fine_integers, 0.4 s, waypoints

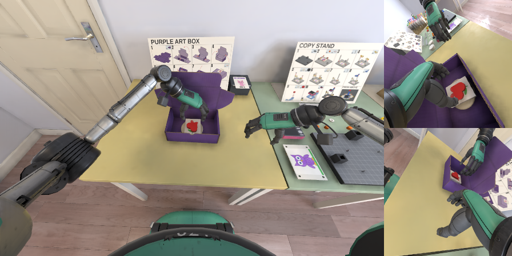R 417 -267 850, 0 2 -100, 36 93 2, 80, tips 15 -1 124, 21 94 125, 4 94 125, -12 95 122, -28 96 107. L 516 -5 861, 2 -2 -100, 3 100 -2, 68, tips 15 -5 125, 21 -88 126, 4 -88 126, -12 -88 122, -28 -91 109. Base. Head 0 45. Camera 136 0 1283, 61 0 -79, 0 -100 0
41716,-26668,85015,5803,30871,322,7993,1480,-85,12406,2077,9375,12507,385,9441,12518,-1248,9493,12165,-2753,9579,10666,51620,-476,86107,484,31241,-247,6806,1509,-494,12451,2122,-8806,12556,386,-8794,12553,-1247,-8846,12173,-2752,-9083,10866,0,0,0,14,7846

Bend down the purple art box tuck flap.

43830,-26347,89270,7907,30255,769,6188,1480,1115,12406,2077,8175,12507,385,8341,12518,-1248,8493,12165,-2753,8779,10966,51574,4013,86636,1169,31232,-248,5294,1509,-1494,12451,2122,-7806,12556,386,-7694,12553,-1247,-7846,12173,-2752,-8083,10966,-8,-1,-1,18,7847
